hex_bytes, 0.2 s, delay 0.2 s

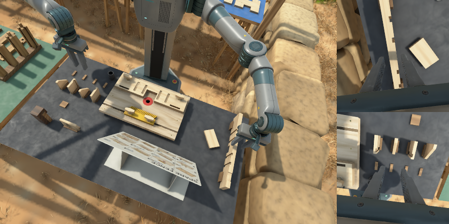R -350 749 645, 0 100 1, -94 0 34, 38. L 455 822 287, 0 100 0, -94 0 34, 40. Base. Camera 1748, 11 87 48, 99 -13 0

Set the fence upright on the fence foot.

800800800800800800B387FC7FE902800800800AFA800800800
